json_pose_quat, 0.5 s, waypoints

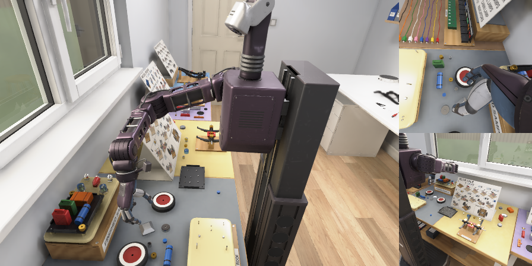R 349 181 152, -49 -20 -85, 44 78 -44, 55, tips 12 5 104, 20 73 106, 5 74 105, -8 34 55, -18 33 50. Base. Camera 166 685 734, 3 -86 -50, -100 -6 3
{"arm": {"position": [0.349, 0.181, 0.152], "rotation": [0.215, -0.282, -0.919, 0.173], "gripper": 0.055, "thumb": [0.012, 0.005, 0.104], "index": [0.020, 0.073, 0.106], "middle": [0.005, 0.074, 0.105], "ring": [-0.008, 0.034, 0.055], "little": [-0.018, 0.033, 0.050]}, "base": [0.000, 0.000, 0.000]}

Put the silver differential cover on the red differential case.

{"arm": {"position": [0.356, 0.124, 0.094], "rotation": [0.066, -0.479, -0.873, 0.055], "gripper": 0.056, "thumb": [0.012, 0.005, 0.105], "ring": [-0.008, 0.034, 0.054], "little": [-0.018, 0.033, 0.049]}}
